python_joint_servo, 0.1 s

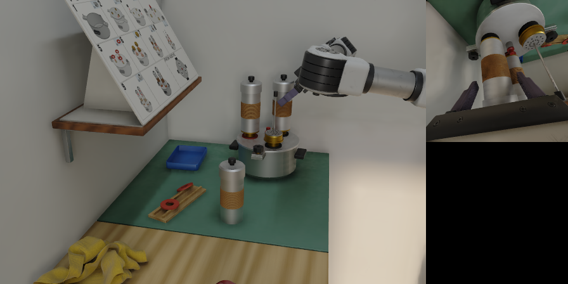R joints -26 100 89 124 126 91 82, 719 -238 231, 71 -2 -71, 2 100 0, 84. Torso joints 668. Base. Camera 466 1092 633, 33 -86 -38, -94 -35 -1
arm.servo_j([-0.462, 1.741, 1.546, 2.165, 2.197, 1.592, 1.437])
arm.gripper.move(0.084)
torso.move(0.668)
base.move(0.000, 0.000, 0.000)

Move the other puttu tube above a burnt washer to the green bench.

arm.servo_j([-0.462, 1.729, 1.571, 2.148, 2.222, 1.569, 1.443])
